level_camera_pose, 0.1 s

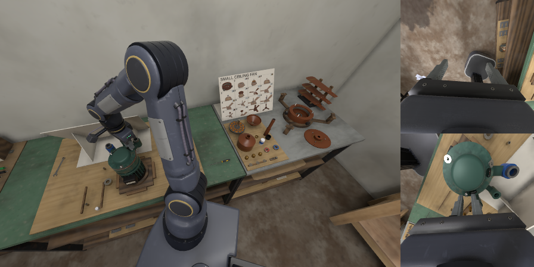R -315 549 366, 0 100 0, -84 0 54, 18. L -544 468 -355, 1 100 1, -3 -1 100, 92. Base. Head -76 52. Camera 792, 0 78 62, 100 0 0
R421637342500600500416500554018 L364617161501600501497499600092 B500500500 E500500

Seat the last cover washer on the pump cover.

R422639342500600500416500554018
